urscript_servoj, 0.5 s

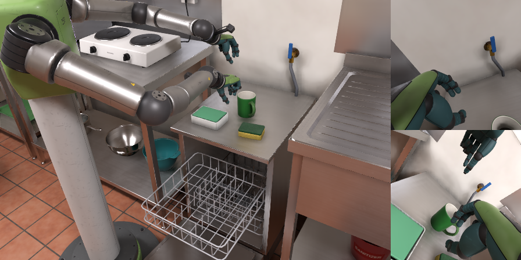R joints 60 20 -80 77 41 -31 19, 646 51 707, 28 14 -95, 62 73 29, 34, tips 15 22 125, 24 71 125, 6 71 125, -10 41 66, -21 39 60. L joints 71 30 -81 82 23 -88 112, 704 212 803, 33 0 -94, -57 -80 -20, 35, tips 15 -22 124, 23 -71 125, 6 -72 125, -10 -40 66, -22 -39 60. Camera 346 -1115 1361, 11 82 -56, 98 -17 -7
servoj([1.0387, 0.3418, -1.3978, 1.3358, 0.7079, -0.5384, 0.3256]) # right
rq_move(164) # right
set_thumb([0.015, 0.022, 0.125]) # right
set_index([0.024, 0.071, 0.125]) # right
set_middle([0.006, 0.071, 0.125]) # right
set_ring([-0.010, 0.041, 0.066]) # right
set_little([-0.021, 0.039, 0.060]) # right
servoj([1.2402, 0.5241, -1.4146, 1.4349, 0.4025, -1.5298, 1.9554]) # left
rq_move(163) # left
set_thumb([0.015, -0.022, 0.124]) # left
set_index([0.023, -0.071, 0.125]) # left
set_middle([0.006, -0.072, 0.125]) # left
set_ring([-0.010, -0.040, 0.066]) # left
set_little([-0.022, -0.039, 0.060]) # left

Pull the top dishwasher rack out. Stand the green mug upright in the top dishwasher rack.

servoj([1.1140, 0.2118, -1.4129, 1.1192, 0.8340, -0.4572, 0.2155]) # right
set_little([-0.021, 0.039, 0.059]) # right
servoj([1.2401, 0.5232, -1.4153, 1.4336, 0.4018, -1.5302, 1.9555]) # left
rq_move(162) # left
set_index([0.024, -0.071, 0.125]) # left
set_ring([-0.010, -0.040, 0.065]) # left
set_little([-0.021, -0.039, 0.060]) # left
